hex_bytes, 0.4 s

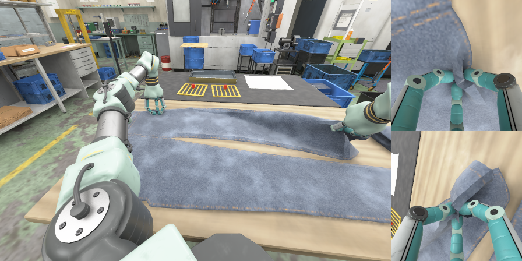R 506 303 438, 31 72 62, -32 70 -64, 4, tips 0 -10 144, 9 5 142, -9 5 143. L -201 394 709, 0 100 0, -13 0 99, 16, tips 0 21 145, 12 -7 143, -12 -7 143. Base. Head 52 36. Camera 408, 0 59 81, 100 0 0

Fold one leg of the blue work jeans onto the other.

8038027FB800800800ECD8008008008008008008008008008007FD7FF800800800E4F8007257BB7288817D78DF87F7D7800800800800800
